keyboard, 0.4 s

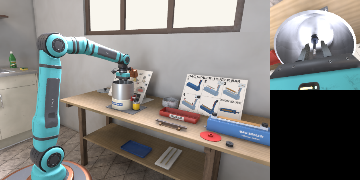R -88 316 1351, 0 100 0, -75 0 66, 38. Base. Camera 470, 1 24 97, 100 -2 0

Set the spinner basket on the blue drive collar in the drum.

> d1 r49
